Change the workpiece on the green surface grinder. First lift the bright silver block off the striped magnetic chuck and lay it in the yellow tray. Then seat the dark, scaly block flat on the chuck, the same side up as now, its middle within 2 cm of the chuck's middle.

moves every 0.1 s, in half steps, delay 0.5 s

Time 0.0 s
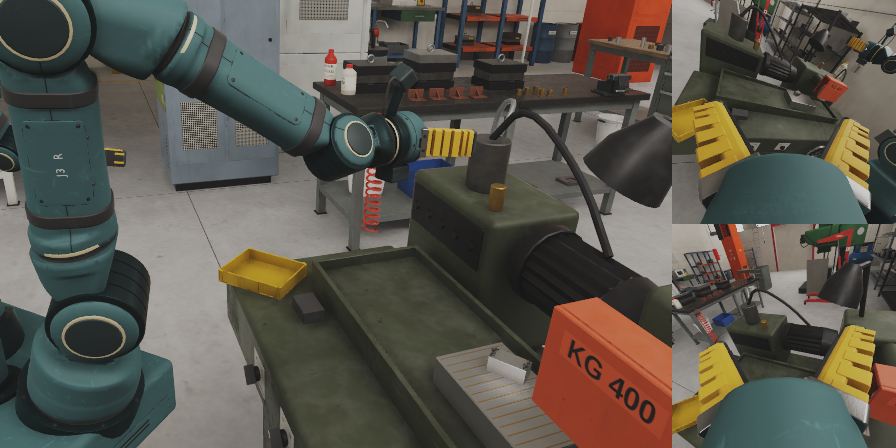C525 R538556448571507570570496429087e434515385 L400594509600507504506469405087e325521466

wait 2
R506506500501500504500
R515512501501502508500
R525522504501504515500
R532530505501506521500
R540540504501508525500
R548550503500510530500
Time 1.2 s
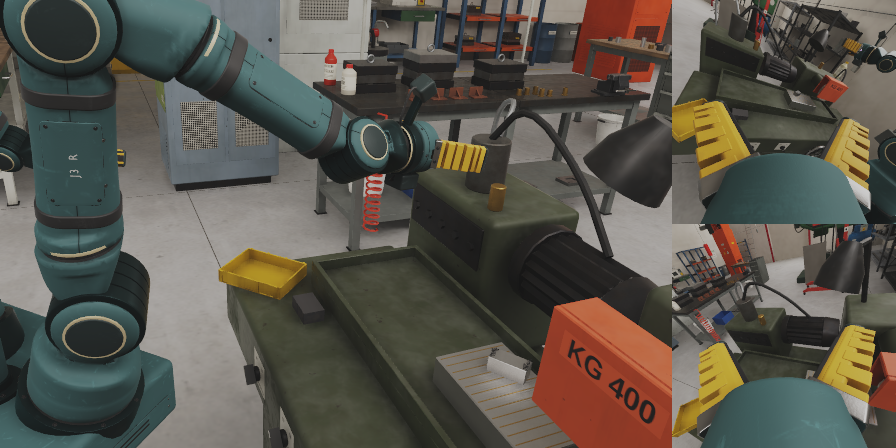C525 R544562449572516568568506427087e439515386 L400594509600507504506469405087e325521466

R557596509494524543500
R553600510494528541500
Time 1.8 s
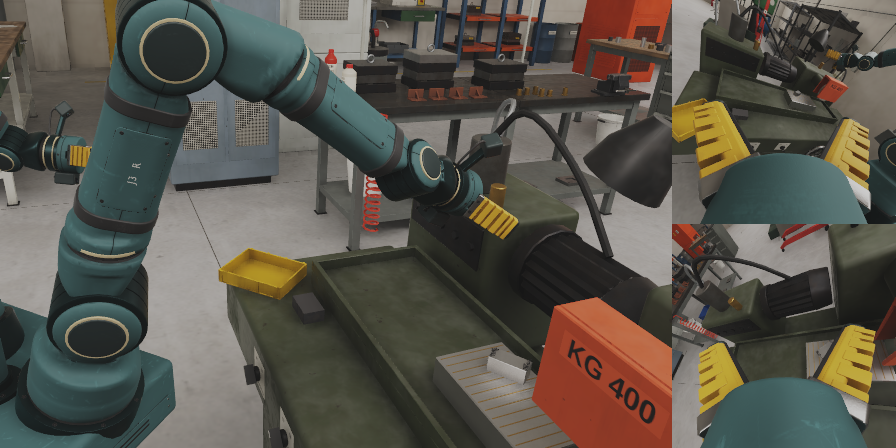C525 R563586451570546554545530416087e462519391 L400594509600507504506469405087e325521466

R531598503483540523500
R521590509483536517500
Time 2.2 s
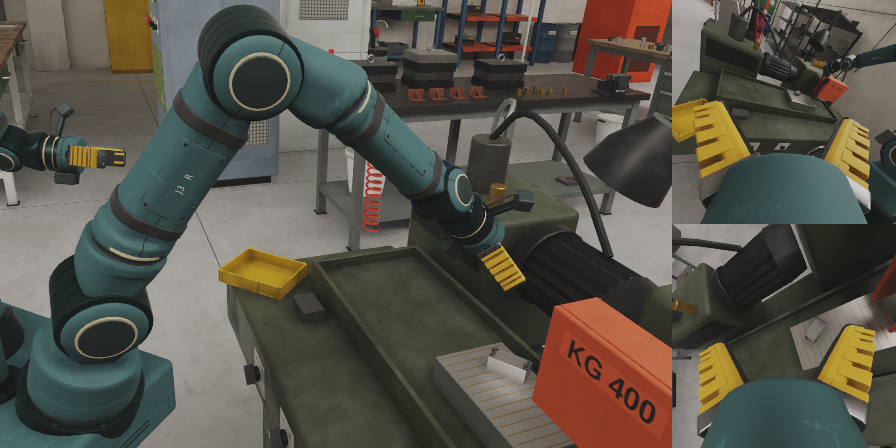C525 R573609454564569535515534407087e479527401 L400594509600507504506469405087e325521466

R510568511480534503500e529556562
R506558511482530498500
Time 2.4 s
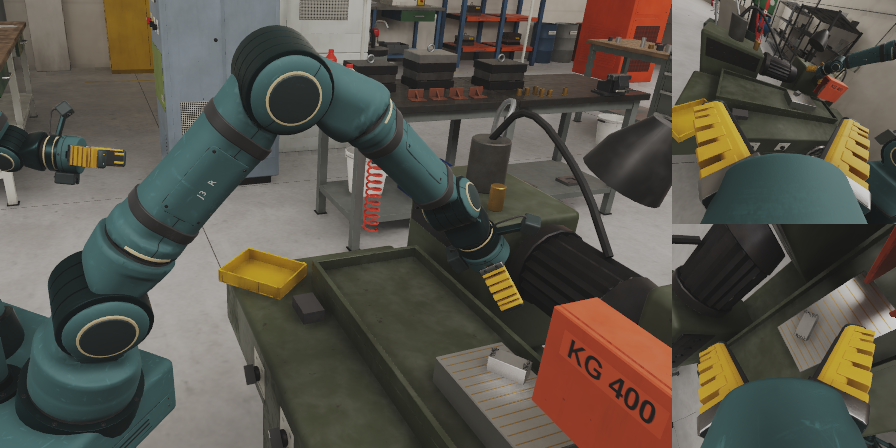C525 R577621454560577521498528404087e487532407 L400594509600507504506469405087e325521467

R500546513484526497500
R500540511485522495500
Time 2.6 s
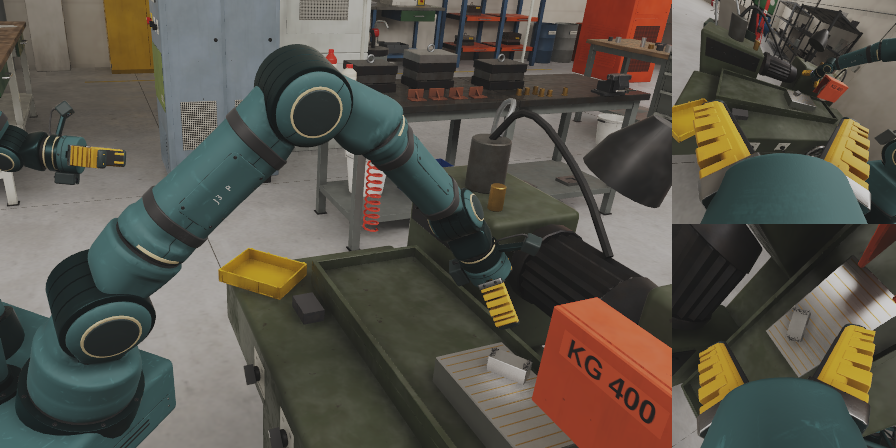C525 R579630455557582508483521404087e492538415 L400594509600507504506469405087e325521467

R500534511486520492500
R499526509489516493500
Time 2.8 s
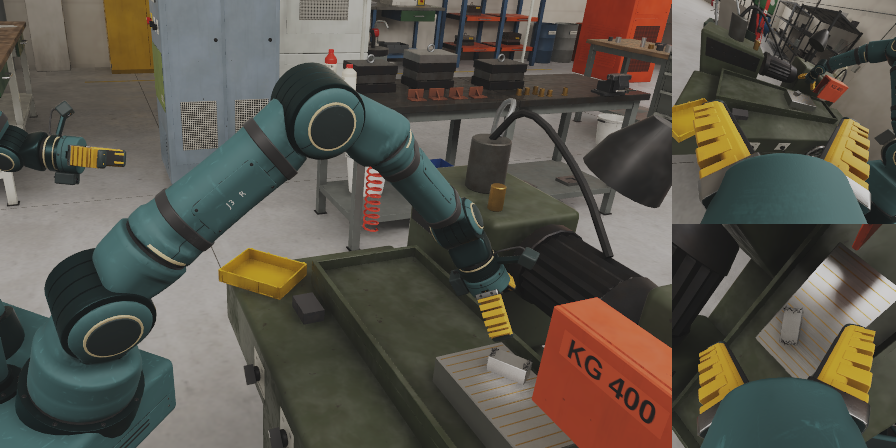C525 R580639456555583494469513406087e497544422 L400594509600507504506469405087e325521466

R499518509492512495500
R498512507494508496500
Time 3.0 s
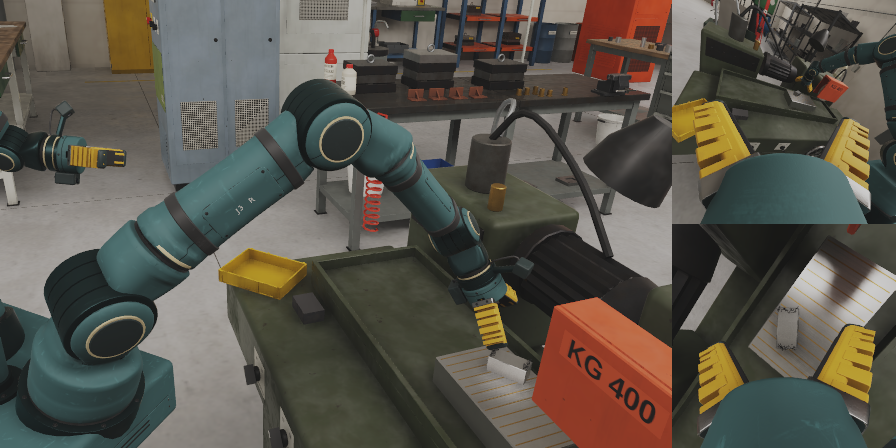C525 R581644458554582483459507409087e499550428 L400594509600507504506469405087e325521466

R499508503495506498500
R500504500497502499500
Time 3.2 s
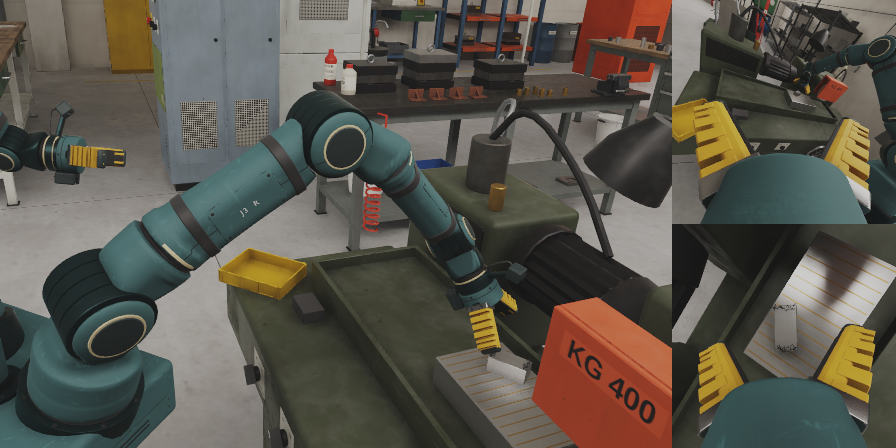C525 R581649459554580474452503412087e500555434 L400594509600507504506469405087e325521466

hold
hold
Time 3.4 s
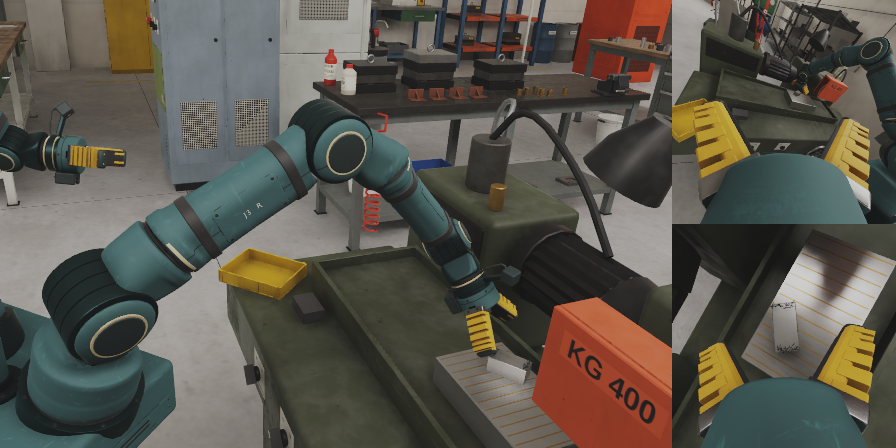C525 R581651460554577467447501415087e501558439 L400594509600507504506469405087e325521466

R494498502496500495473e498498505
R492498503491500488500e492500514
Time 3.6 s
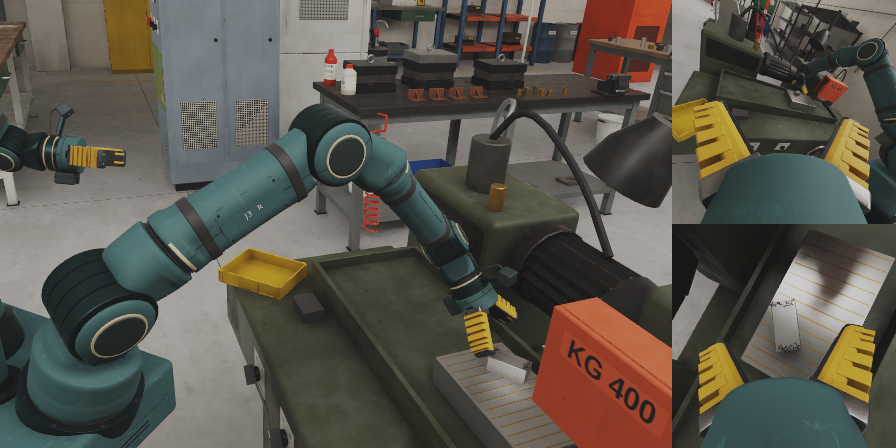C525 R581652461554576464445500417087e501560441 L400594509600507504506469405087e325521466

R505512496493500488500e498514518
R520530486495500491500
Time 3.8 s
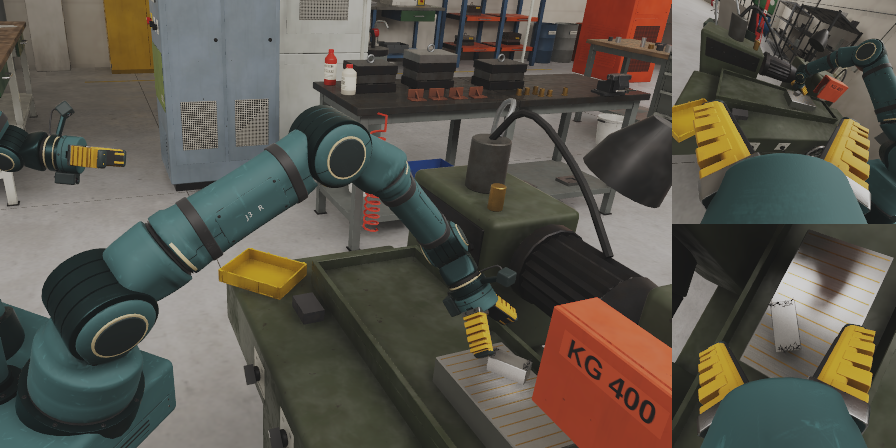C525 R581653461554576463444500417087e501561442 L400594509600507504506469405087e325521466

R530538483496500495500
R529540481
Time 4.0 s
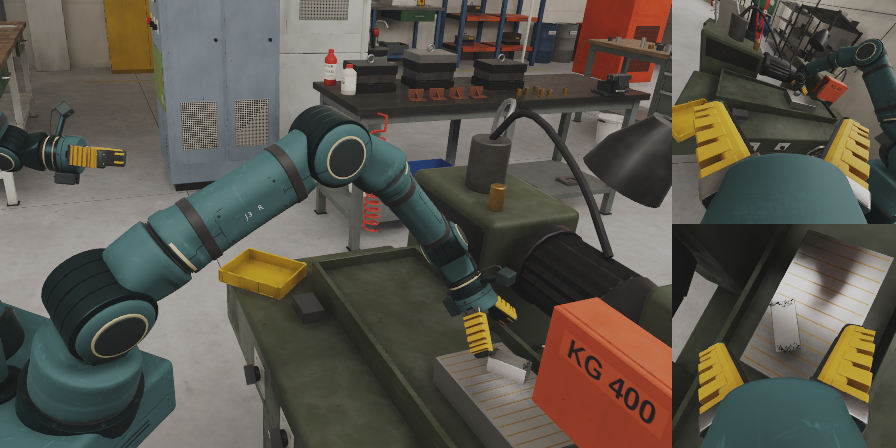C525 R581653460555575463444500417087e501561442 L400594509600507504506469405087e325521466

R522530483
R514518491
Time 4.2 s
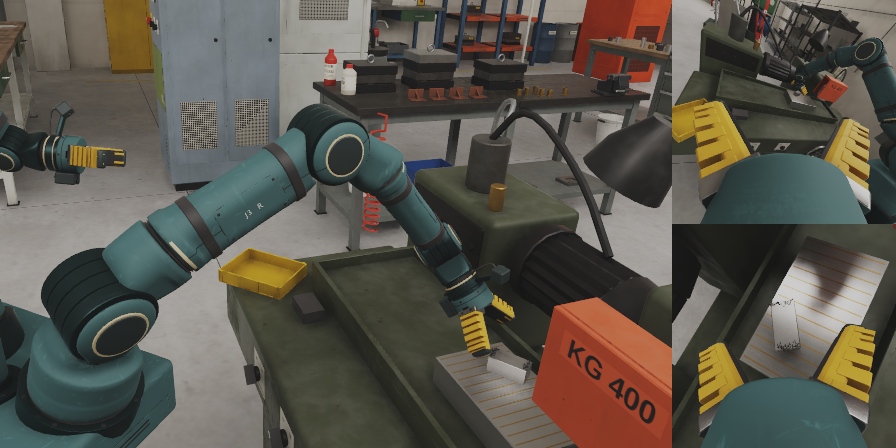C525 R580653461558571461444500417087e500561443 L400594509600507504506469405087e325521466

R507510495
hold
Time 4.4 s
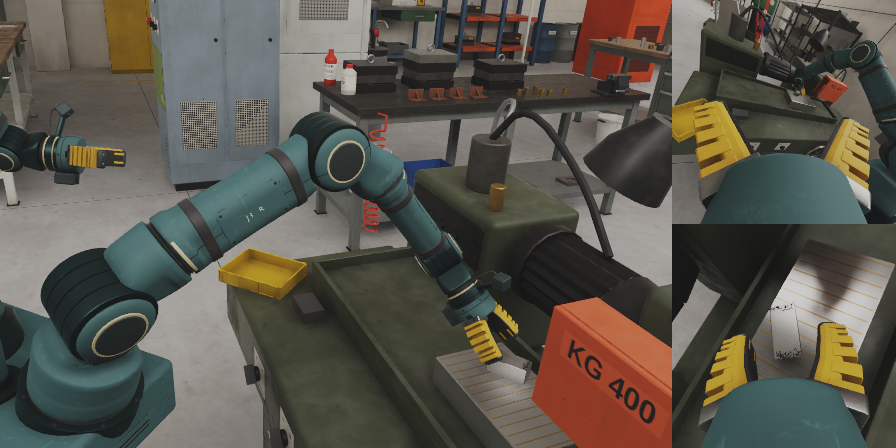C525 R583657459560569460444500417062e501564445 L400594509600507504506469405087e325521466

hold
hold
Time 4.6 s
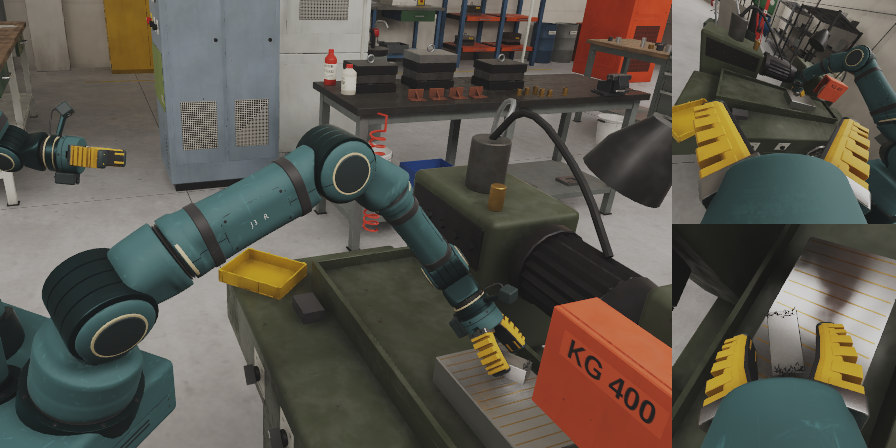C525 R586661457560568459444500417061e503569445 L400594509600507504506469405087e325521466

R500500500
R500500500500500500460
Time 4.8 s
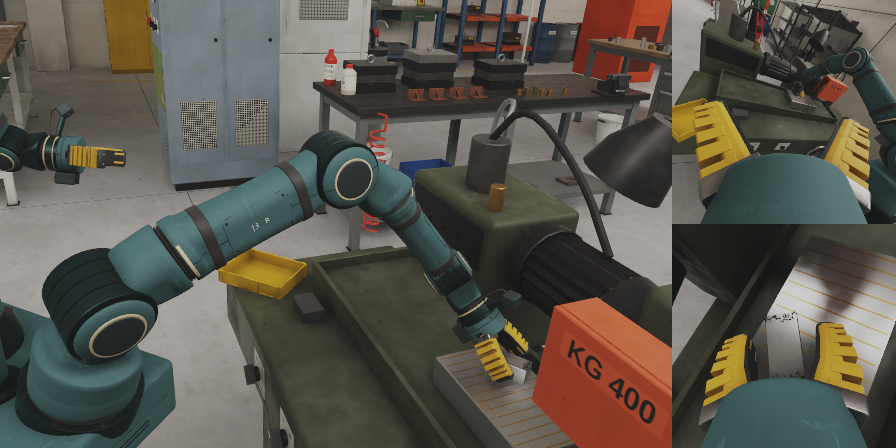C525 R587662456560568459444500417061e504571445 L400594509600507504506469405087e325521466

R500500500500500500460
R500500500500500500460
hold
R500500500500500500460
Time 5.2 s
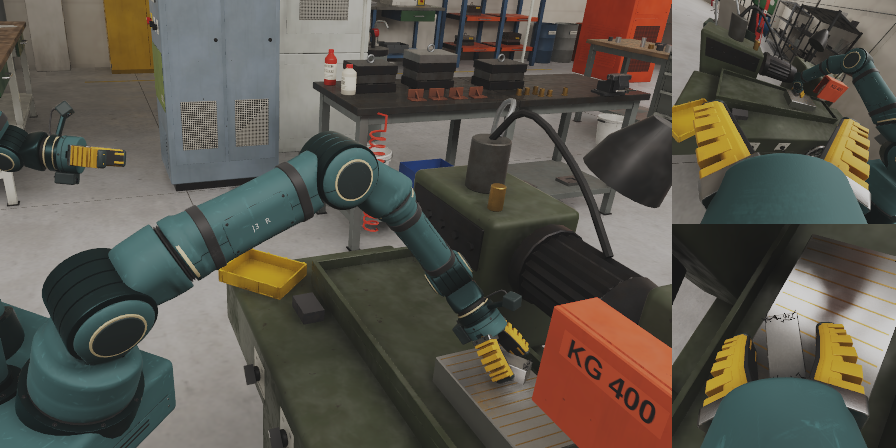C525 R587663456561568459444500417061e504571445 L400594509600507504506469405087e325521466

R500500500500500500490
R500500500500500500490
R491486510500500500490
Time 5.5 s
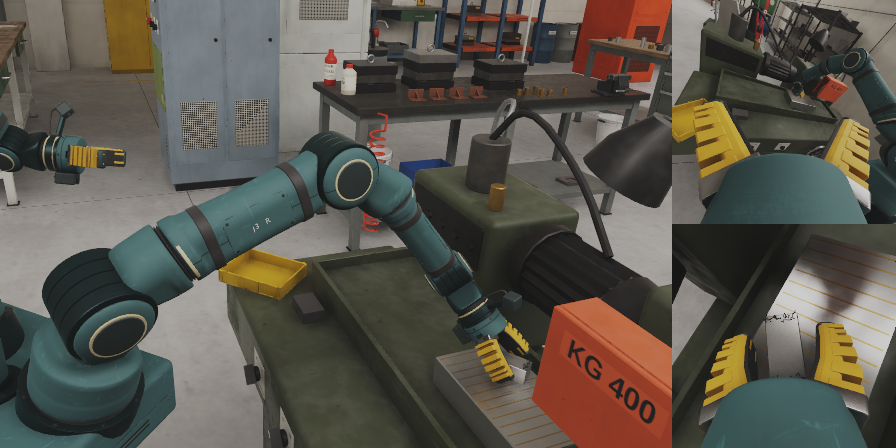C525 R587662456561568459444500417058e504571445 L400594509600507504506469405087e325521466

R478470521500500500490
R459460539500498500500
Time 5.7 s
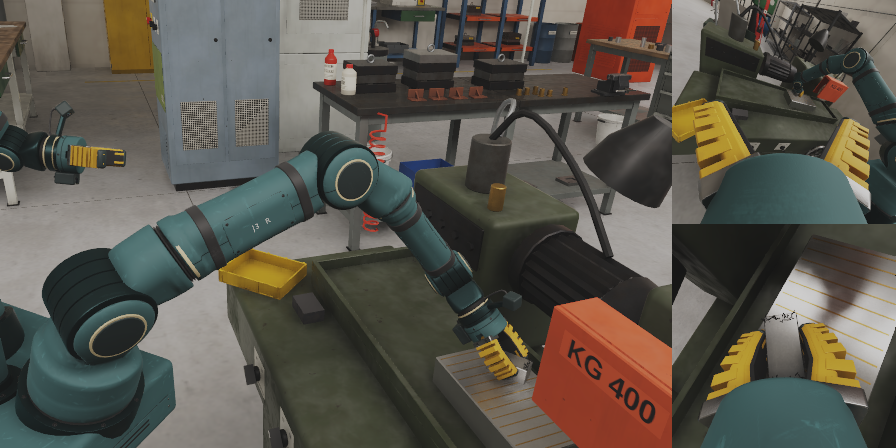C525 R587662456561568459444500417033e504571445 L400594509600507504506469405087e325521466

R439462555500496500500
R427470568500488500500
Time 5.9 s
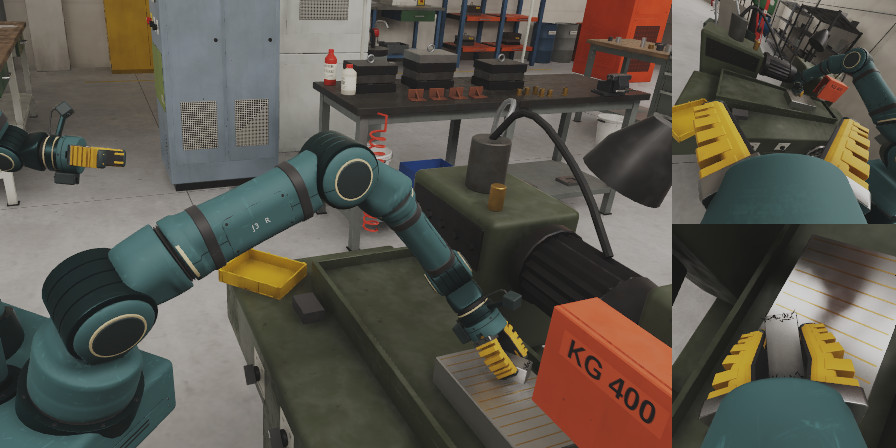C525 R587662456561568459444500417033e504571445 L400594509600507504506469405087e325521466

R422480572500480500500
R423488569499474498500
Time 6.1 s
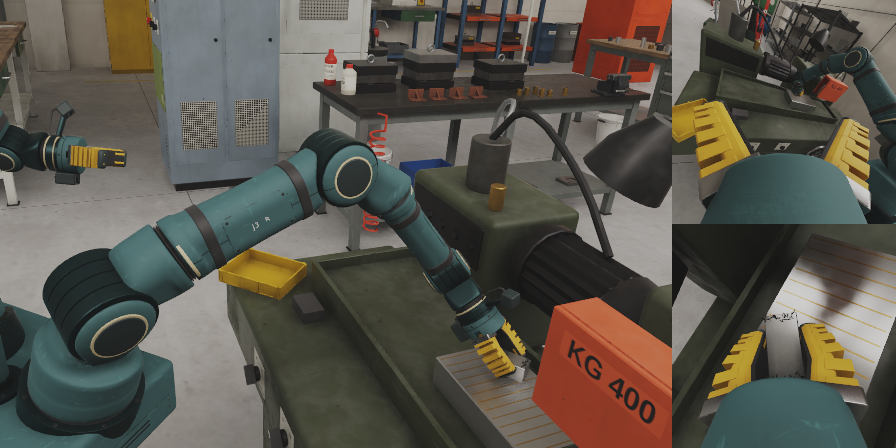C525 R586661458561568459444500417033e504570445 L400594509600507504506469405087e325521466

R420492572500466500500
R418496573500464500500
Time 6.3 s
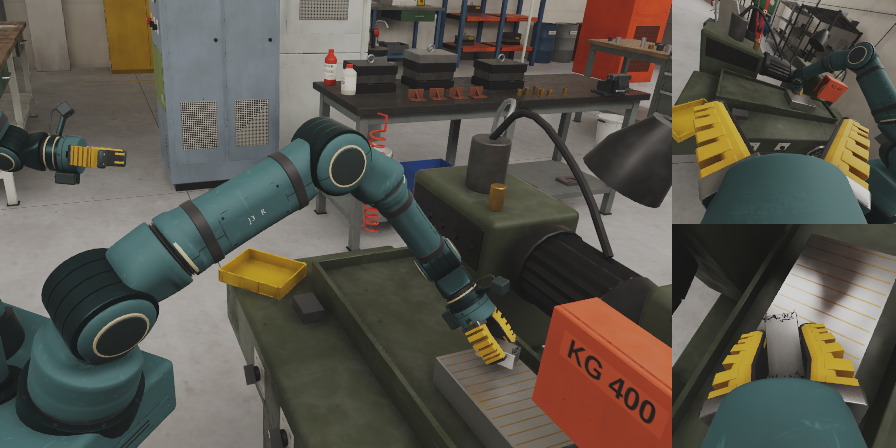C525 R580657462561569460445500416033e501566446 L400594509600507504506469405087e325521466

R418498571500464500500
R421500570500464500500
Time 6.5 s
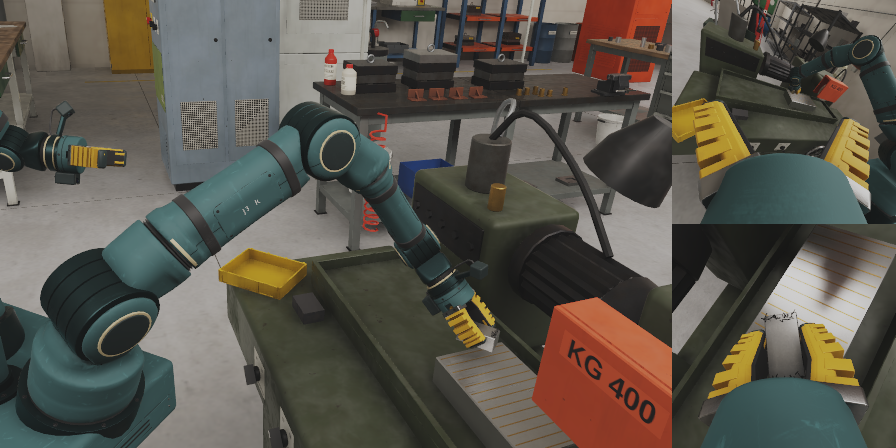C525 R572654470563569464450500413033e497562449 L400594509600507504506469405087e325521466

R421502570500464500500
R419504570500464500500
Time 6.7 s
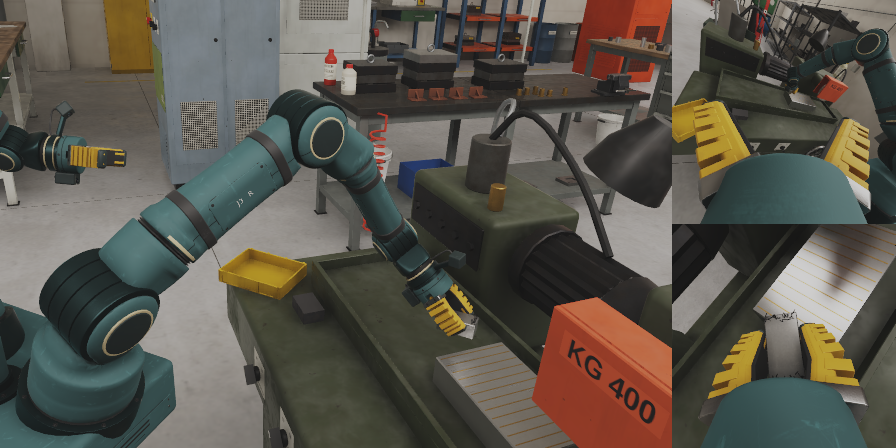C525 R564654478567568471460500408033e492558451 L400594509600507504506469405087e325521466

R419504570500464500500
R419504570501464502500
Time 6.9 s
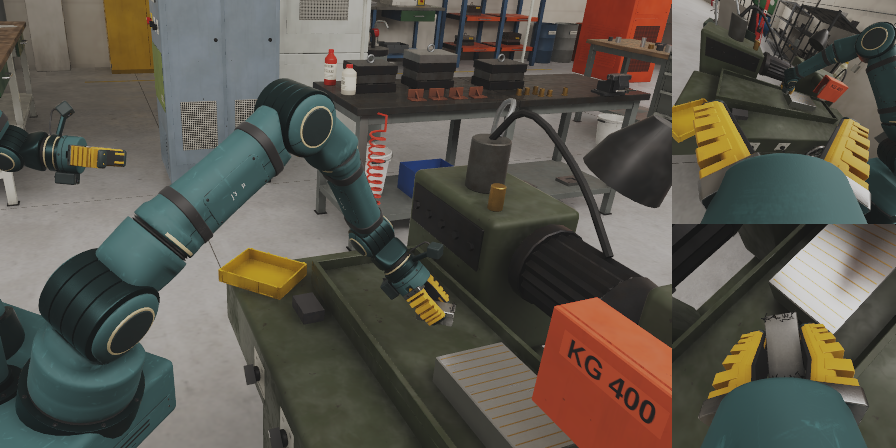C525 R555654486571568481474500404033e488555453 L400594509600507504506469405087e325521466

R421506570501464502500
R419508570500462500500
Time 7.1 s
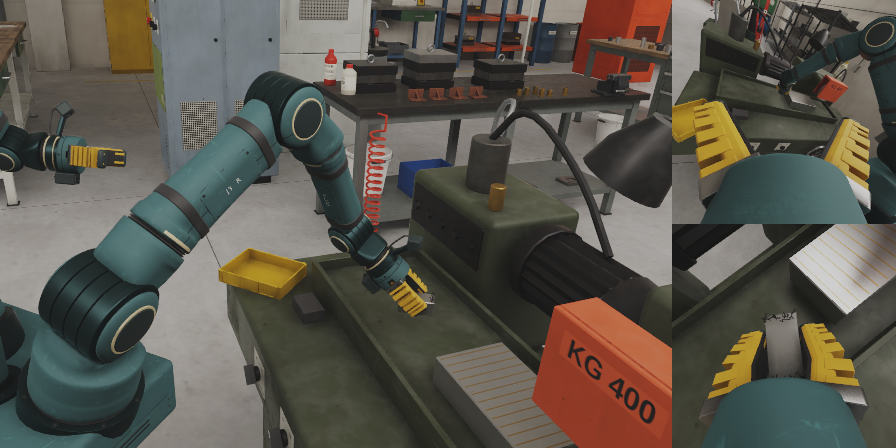C525 R546654493573568491487500401033e484553456 L400594509600507504506469405087e325521466

R421508570500464500500
R419508570500464500500e469506526
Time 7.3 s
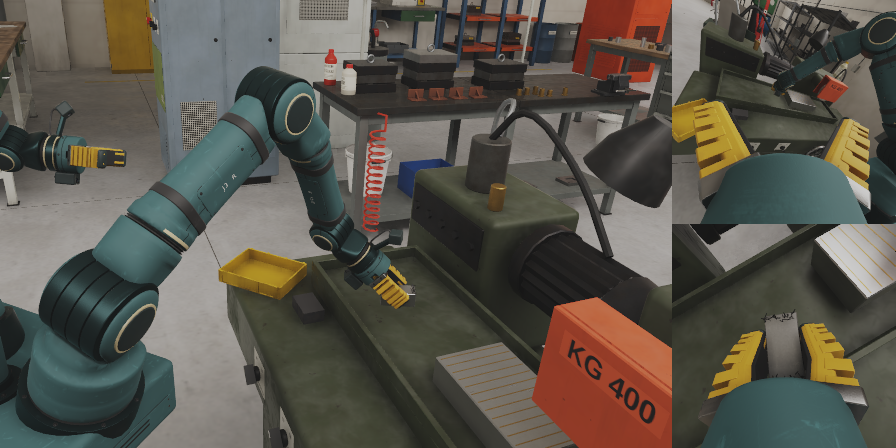C525 R537655501573568501501500400033e480552458 L400594509600507504506469405087e325521466

R419508570500464500500
R421510568500464500500
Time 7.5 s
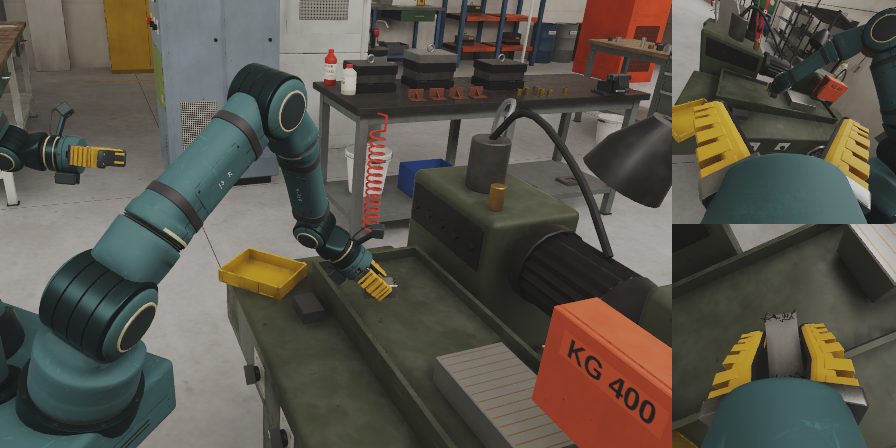C525 R529655509572568511515500401033e477551460 L400594509600507504506469405087e325521466

R421512568500462500500
R423512567500464500500
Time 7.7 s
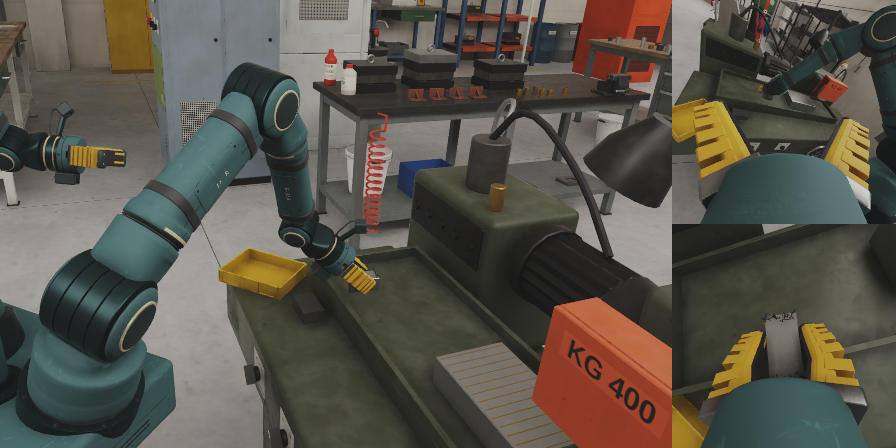C525 R520657517570568521529500404033e474551463 L400594509600507504506469405087e325521466

R421512568500464500500
R421514568500464500500
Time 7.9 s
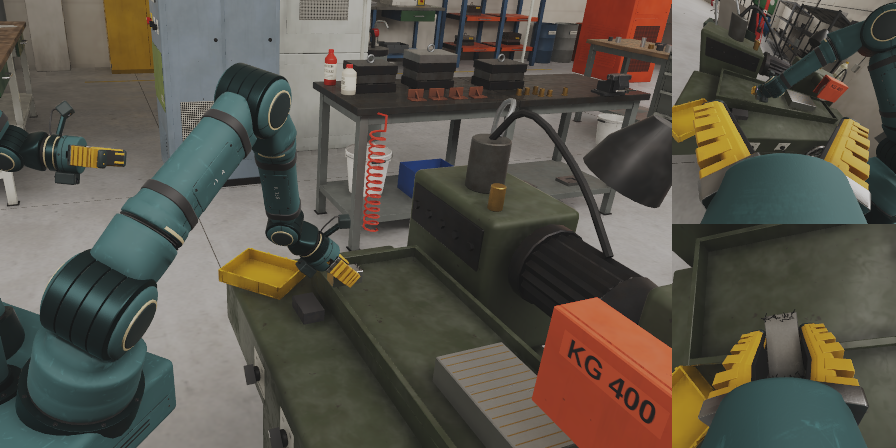C525 R511658525566568530542500409033e471552466 L400594509600507504506469405087e325521466

R423516567501464502500e477526525
R423518567501464502500e476530528
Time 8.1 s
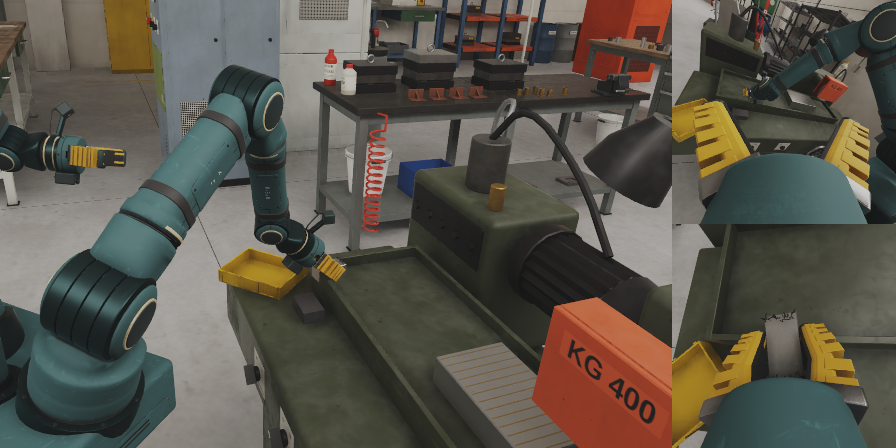C525 R502659533561568539554500416033e468554468 L400594509600507504506469405087e325521466

R424520566502464499500e480534527
R426524566502470499500
